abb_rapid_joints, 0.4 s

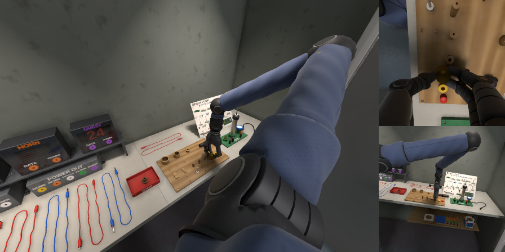R joints 32 114 -65 125 -53 0 127, 325 -715 40, 1 -1 -100, 93 -37 2, 22, tips 0 -23 176, 15 24 178, -15 21 178. Torso joints 656. Base. Head -57 33. Camera 99 -83 702, 45 -70 -55, -84 -54 0
MoveAbsJ [32.0,114.4,-64.7,124.7,-53.5,0.1,127.5], vmax, fine, tool0;
g_MoveTo 22.4;
Set_thumb [0.0,-22.6,176.1];
Set_index [15.2,23.5,177.6];
Set_middle [-15.2,21.1,177.6];
Set_torso [655.9];
Set_base [0.0,0.0,0.0];
Set_head [-57.3,33.2];

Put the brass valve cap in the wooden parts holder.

MoveAbsJ [32.0,114.4,-64.7,124.6,-53.5,0.2,127.4], vmax, fine, tool0;
g_MoveTo 27.0;
Set_thumb [0.0,-25.7,176.1];
Set_index [15.2,26.6,177.7];
Set_middle [-15.2,24.1,177.7];
Set_base [0.0,-0.1,0.0];
